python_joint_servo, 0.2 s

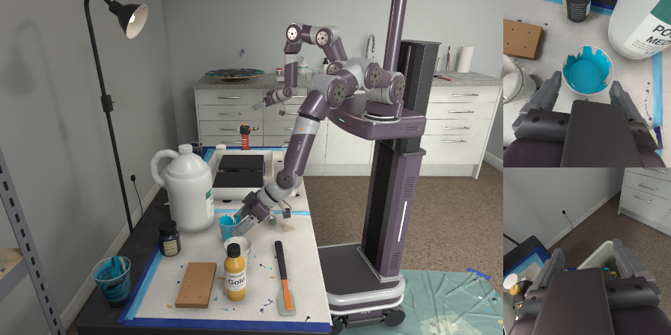R joints 50 28 44 109 0 -63 0, 359 -547 212, 57 -68 -46, -77 -64 0, 86. L joints 30 68 20 68 -68 -30 32, 604 381 65, 69 -14 -71, -21 -98 -1, 86. Torso joints 766. Base. Camera 682 1255 648, -13 -90 -41, -99 15 -2
right.servo_j([0.878, 0.482, 0.770, 1.896, -0.003, -1.094, -0.004])
right.gripper.move(0.086)
left.servo_j([0.520, 1.194, 0.348, 1.182, -1.179, -0.523, 0.556])
left.gripper.move(0.086)
torso.move(0.766)
base.move(0.000, 0.000, 0.000)

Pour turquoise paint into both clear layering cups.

right.servo_j([0.878, 0.483, 0.770, 1.895, -0.003, -1.095, -0.004])
left.servo_j([0.502, 1.304, 0.317, 1.079, -1.168, -0.516, 0.563])
left.gripper.move(0.082)
